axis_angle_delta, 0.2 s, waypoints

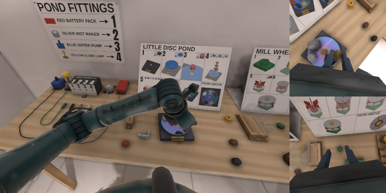R 501 -549 120, 49 7 -87, 15 -99 1, 45. L 413 -105 81, 24 -40 -88, -86 -52 0, 25. Base. Camera 113 10 468, 75 9 -66, 12 -99 0

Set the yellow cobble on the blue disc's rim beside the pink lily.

right position: 0.0 0.0 0.0
left position: 0.0 0.1 -0.8; rotation: 0.00 0.00 1.00 0.5; gripper: 0.0
